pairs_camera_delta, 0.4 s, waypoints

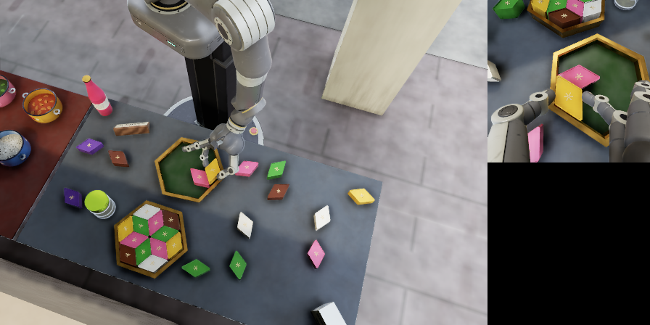R -103 18 1266, -42 72 55, -73 -63 27, 45, tips 0 -36 176, 30 115 165, 0 33 178, -30 115 165. Camera 2034, 2 -40 -92

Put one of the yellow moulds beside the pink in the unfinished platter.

position x=+1 y=+6 z=+11 rotation rx=+0.0 ry=+0.0 rz=-0.1 grip=-15 thumb thumb_x=+0 thumb_y=+2 thumb_z=+0 index index_x=+0 index_y=+5 index_z=-5 middle middle_x=+0 middle_y=-3 middle_z=-1 ring ring_x=+0 ring_y=+5 ring_z=-5
